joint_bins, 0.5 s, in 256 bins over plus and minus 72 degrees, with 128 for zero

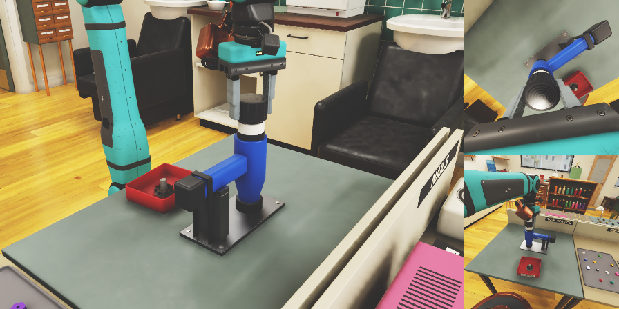R joints 16 -13 105 0 89 -167, 500 -125 215, 0 0 -100, -48 -88 0, 58. Camera 870 -783 477, -48 77 -42, 85 53 1

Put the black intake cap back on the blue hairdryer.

128 128 131 128 125 128 111
